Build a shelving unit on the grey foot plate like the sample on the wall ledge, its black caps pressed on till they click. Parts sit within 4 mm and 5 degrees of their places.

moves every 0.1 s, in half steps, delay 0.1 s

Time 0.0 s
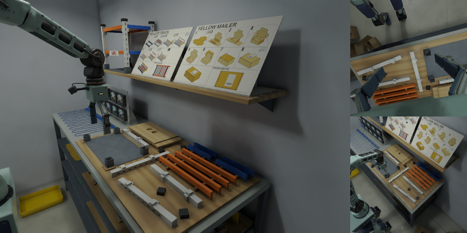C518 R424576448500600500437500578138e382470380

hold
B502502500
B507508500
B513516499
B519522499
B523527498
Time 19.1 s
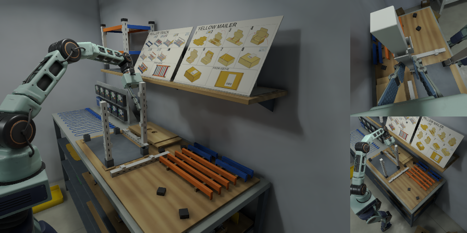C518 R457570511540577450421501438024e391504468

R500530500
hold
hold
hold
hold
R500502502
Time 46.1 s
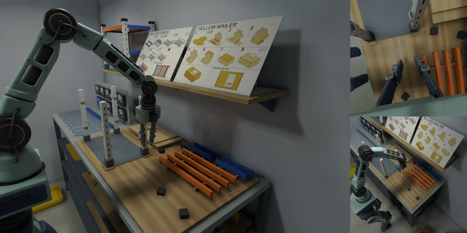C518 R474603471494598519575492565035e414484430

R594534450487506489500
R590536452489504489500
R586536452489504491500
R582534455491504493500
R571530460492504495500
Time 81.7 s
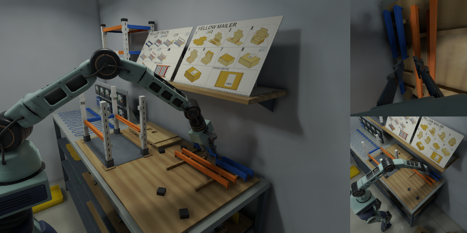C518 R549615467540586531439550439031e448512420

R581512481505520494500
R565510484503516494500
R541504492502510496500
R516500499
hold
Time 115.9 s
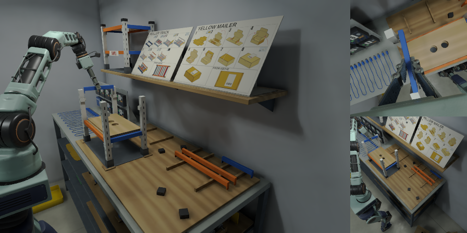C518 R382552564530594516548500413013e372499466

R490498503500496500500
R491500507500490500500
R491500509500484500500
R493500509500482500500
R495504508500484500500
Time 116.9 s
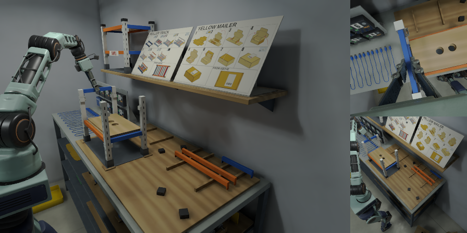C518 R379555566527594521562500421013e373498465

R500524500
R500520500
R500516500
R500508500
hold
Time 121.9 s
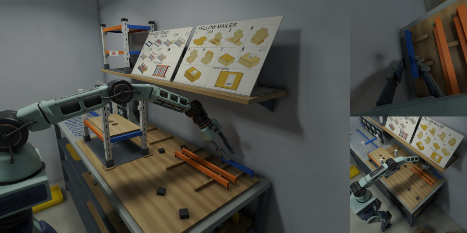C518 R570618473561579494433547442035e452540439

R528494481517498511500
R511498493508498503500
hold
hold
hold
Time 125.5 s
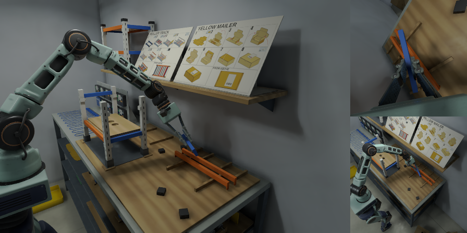C518 R512597469554581477416550482013e408494451

R401434513502542518500
R405430516502544518500
R407428518502544520500
R410428522502542524500
R412428524504542526500
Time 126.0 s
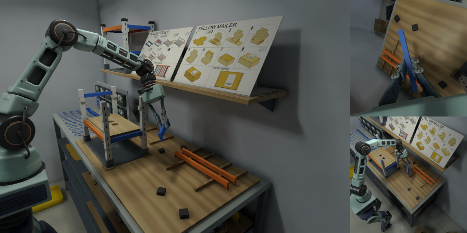C518 R483577472526589462409536520013e400487447

R414428526506542526500
R416428527508542525500
R416428527510542525500
R414432528512544525500
R416444529514542523500
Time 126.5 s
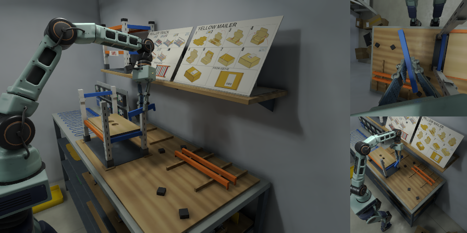C518 R460557478492594466419513557013e400485444

R427468532512534519500
R449504533507518511500
R470524527503508506500
hold
R496504504
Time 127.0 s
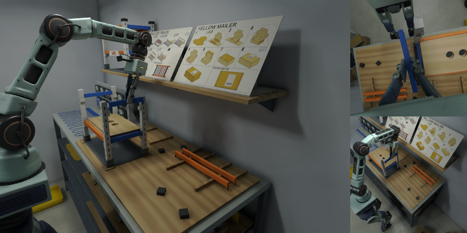C518 R446555486475594476433501574013e399484443

hold
hold
R497500506500496500500
R493502513500492500500
R489502517500490500500
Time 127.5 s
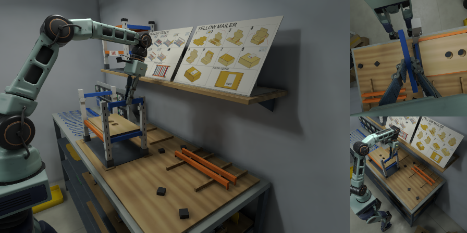C518 R446555487476594476431500573013e399485444

R488502519500488500500
R492500519502490500500
R495500516
R499500512500500502500
R499500510500504502500
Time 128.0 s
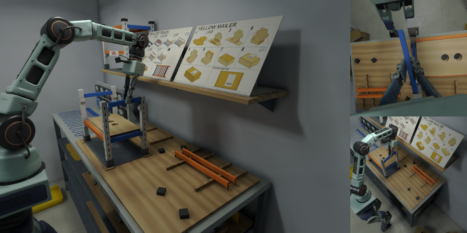C518 R443555491477594475426500567013e398486446

R497500510500512500500
R495498508500516500500
R493500509500518500500
R493504507500516500500
R492506505500512500500e490500505
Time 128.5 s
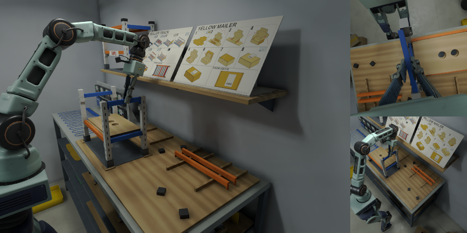C518 R442555494474594478435500576013e399487447

R494508503500506500500
R496512500
R500516500
R500518500
R500518500
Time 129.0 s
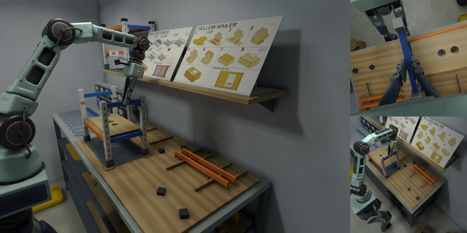C518 R441558494473594479438500578013e398487447

R500514500
R500512500
hold
R500502500
hold
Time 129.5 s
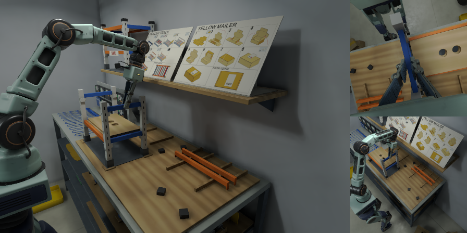C518 R441562494474594479438500578013e397487448

hold
R500502500500502500510
R500502500500502500506
hold
hold
R502496502500500502509
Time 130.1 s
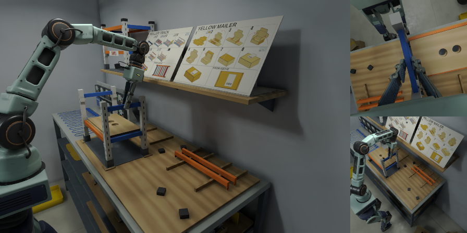C518 R441562494474594479439500579019e397487448

R506474505
R517452507500496500517
R537446491501480494500
R560456469501464492500
R572496454497452490500
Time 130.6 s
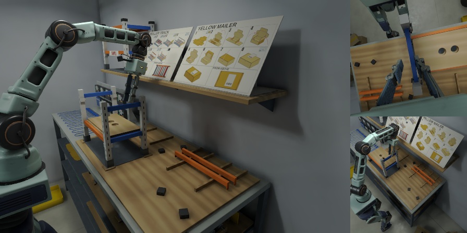C518 R449551492479595477428501569036e401488447

R576540449493448487500
R574568453493448485500
R574578455493450485500
R577582461495452484500
R579586467494452482500
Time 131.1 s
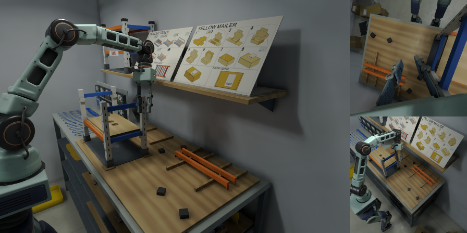C518 R468566481502595467406513533036e401487446

R580588471496452482500
R578588475499452484500
R582586475497452486500
R586584476497450486500
R589580480497450486500
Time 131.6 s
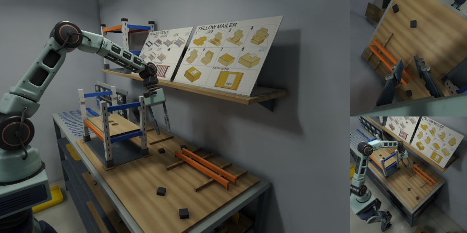C518 R490589473528591471404526489036e405489446

R589578480495452488500
R587572484493458493500
R589570486494464495500
R587562490496472496500
R582556495496476498500
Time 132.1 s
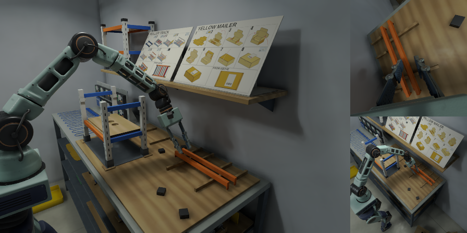C518 R516610468544588480419530450036e421500448

R568546498494480501500e549550506
R550534500496486500500
R528518500
hold
hold
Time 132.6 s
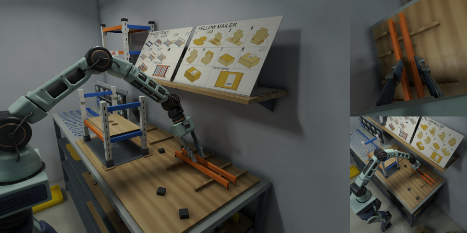C518 R528617468545587482424527441036e429509449

hold
R502512502494500505500
R502522502491500511500
R502528502489500515500
R502526502489500517500
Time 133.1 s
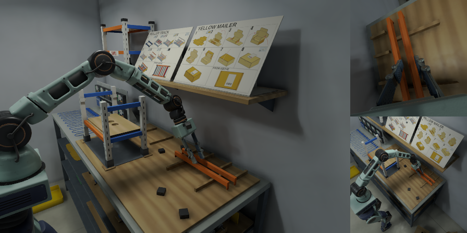C518 R528621468540589477423519439036e433514449

R502524502487500515500
R504524502487500515500
R502522504489500515500
R502520502491500513500
R502512500495500506500
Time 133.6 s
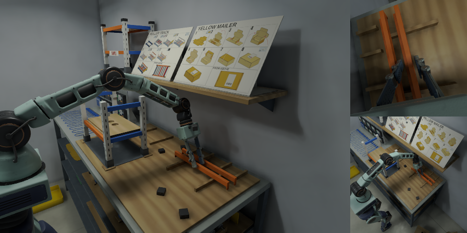C518 R529627469527591467421501439036e440529451

hold
R500498500
R500498500500500500476
hold
hold
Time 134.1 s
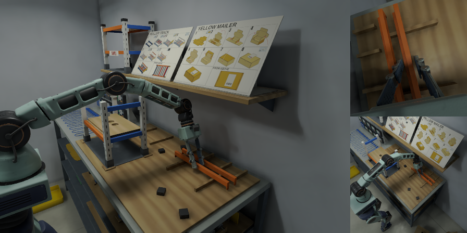C518 R529627469526591466421500439026e441530451

hold
hold
hold
hold
hold
R484486495500504496500
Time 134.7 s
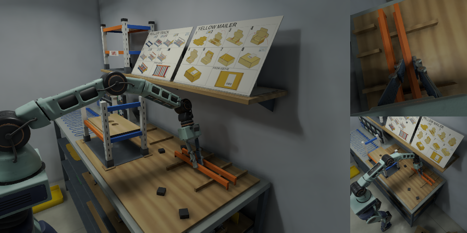C518 R529627469526591467421500439023e441530451

R461472489499510492500
R430462482501518486500
R403462474500528482500
R391456471501534484500
R393448475499536488500
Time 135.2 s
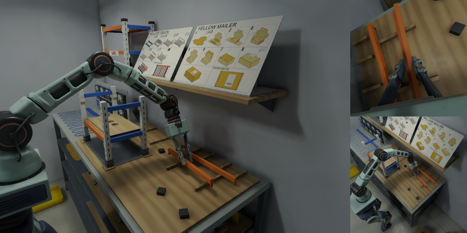C518 R509618464531587462411512455023e424508454

R402438480500538496500
R406426486500540504500
R413414494505540512500
R422408499507538515500
R426404500510540517500
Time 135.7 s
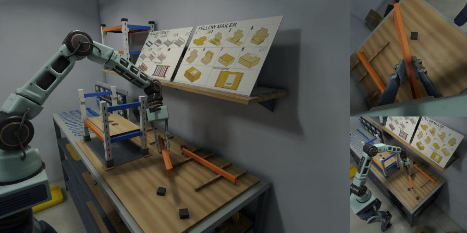C518 R484598460514589458401510490023e410493448

R428406502511540515500
R428404504511540515500
R426402506511542515500
R429404512511544513500e471470468
R431408516511546511500
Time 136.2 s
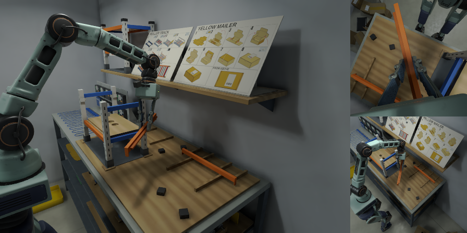C518 R465573461488594468404498529023e403482437

R432410524509550509500
R434412530507554509500
R439418537505556510500
R440418543505558510500
R444424545505558510500
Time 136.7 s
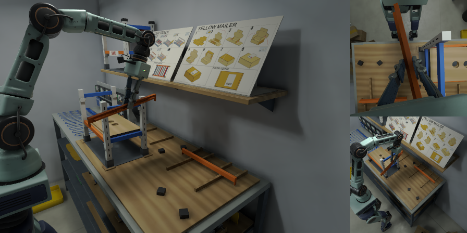C518 R447550470470594486431489572023e397477430

R444426551505562508500
R447440561505566506500
R450454569504566502500
R454476576502566498500
R461492582502568496500
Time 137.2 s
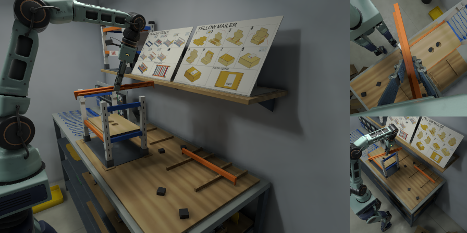C518 R433536487466594510485485598023e389473424

R466506589500568496500
R470514591498564496500
R470518597494562501500
R470516599495560506500
R472514599495556514500
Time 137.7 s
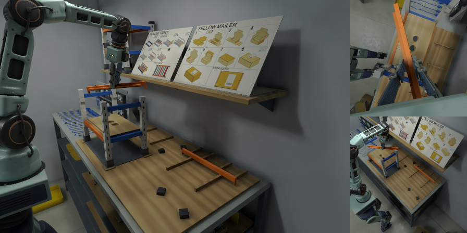C518 R425539509477595522538488592023e385473426

R474516599498552520500e500528564
R480522596500546520500
R488528587502540518500
R503534562501526512500
R519536536503512506500
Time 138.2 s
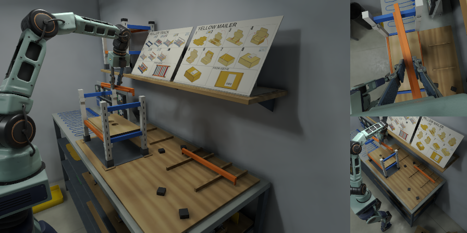C518 R420547536473591530575500566023e386482444

R517524515
hold
R500498498
hold
R502500500
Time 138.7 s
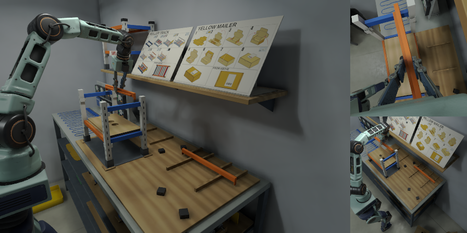C518 R422550538473591532577500564023e387483446

R506500503500498500500
R509502507
R513504511500496500500
R517504513500494500500
R519500508
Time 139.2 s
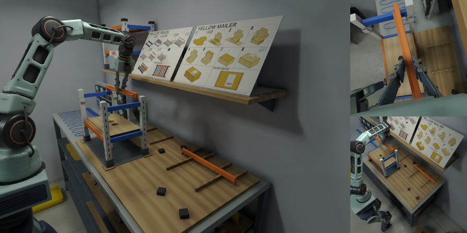C518 R425551540472591531574500567023e390486449

R516500505
R512496501
R510498499
R510500501500504500500
R510500505500508500500
